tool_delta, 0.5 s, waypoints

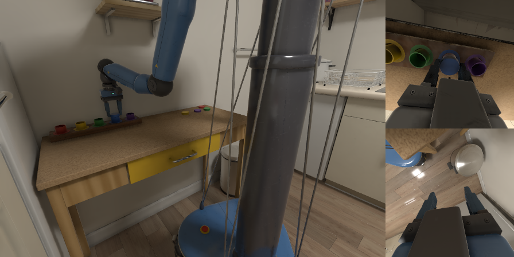R 405 258 1105, -3 99 9, -30 -10 95, 70. L -404 247 889, -5 100 7, 81 0 58, 47. Base. Camera 1078, -1 36 93, 100 2 0

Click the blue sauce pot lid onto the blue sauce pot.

R499500500499500500500 L500500506500500500494 B500500500
